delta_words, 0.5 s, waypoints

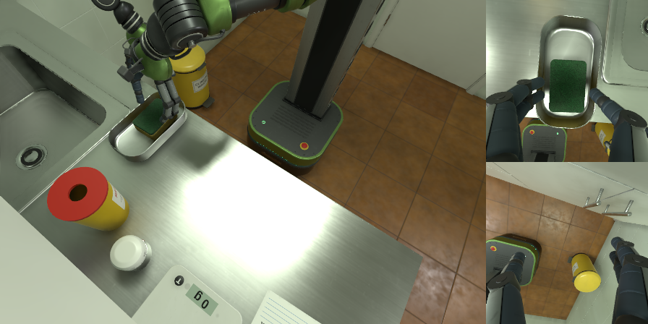R -291 644 669, -4 100 -3, -97 -3 22, 126, tips 0 -75 146, 12 74 147, -12 74 147. L -197 494 388, -20 94 -28, -82 0 57, 68, tips 0 43 146, 12 -42 147, -12 -42 147. Camera 1467, 3 90 44, 100 -3 0

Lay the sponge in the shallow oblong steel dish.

R right 0 L right 59 up 75 away 28 tipnear 6 tipleft 4 open 1t500500500i500499500m500499500
